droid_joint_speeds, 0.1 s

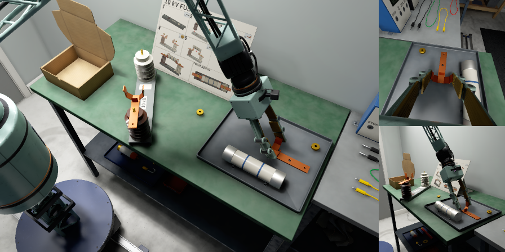R joints 49 54 101 -91 21 -52, 547 -780 58, -1 -54 -84, -100 1 1, 68. Torso joints 231. Base. Camera -73 -871 918, 49 35 -80, 55 -83 -3

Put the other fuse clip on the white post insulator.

[0.01, -0.27, 0.14, 0.35, -0.12, -0.53, 0.69, 0.000, 0.000, 0.000, 0.00]
